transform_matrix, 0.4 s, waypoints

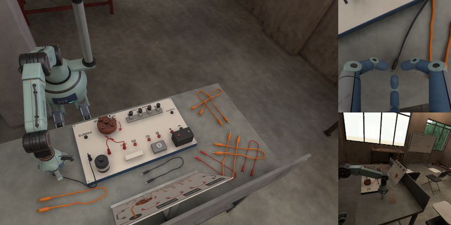R 621 -74 51, 1 0 -100, 65 -76 0, 28, tips 0 -22 133, 19 11 133, -19 11 133. Base. Camera 1153 115 1047, -52 32 -79, 40 91 10
matrix: 0.758 0.652 0.008 0.621 0.652 -0.758 0.004 -0.074 0.009 0.002 -1.000 0.051; gripper: 0.028; thumb: 0.000 -0.022 0.133; index: 0.019 0.011 0.133; middle: -0.019 0.011 0.133
base: 0.000 0.000 0.000

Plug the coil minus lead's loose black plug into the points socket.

matrix: 0.629 0.777 0.009 0.623 0.777 -0.629 -0.003 -0.087 0.004 0.009 -1.000 0.004; index: 0.018 0.011 0.132; middle: -0.018 0.010 0.132
